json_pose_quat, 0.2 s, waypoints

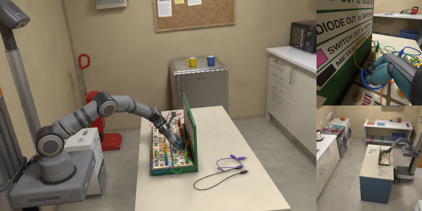R 613 199 54, 64 12 -76, -2 -99 -17, 3, tips 11 25 106, 15 44 106, 6 38 53. Base. Camera 495 -974 756, 1 93 -37, 99 -5 -9
{"arm": {"position": [0.613, 0.199, 0.054], "rotation": [0.076, -0.936, 0.040, -0.340], "gripper": 0.003, "thumb": [0.011, 0.025, 0.106], "index": [0.015, 0.044, 0.106], "middle": [0.006, 0.038, 0.053]}, "base": [0.000, 0.000, 0.000]}

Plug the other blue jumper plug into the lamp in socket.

{"arm": {"position": [0.613, 0.200, 0.045], "rotation": [0.074, -0.938, 0.039, -0.336], "gripper": 0.000, "thumb": [0.014, 0.049, 0.097], "index": [0.017, 0.025, 0.098]}}
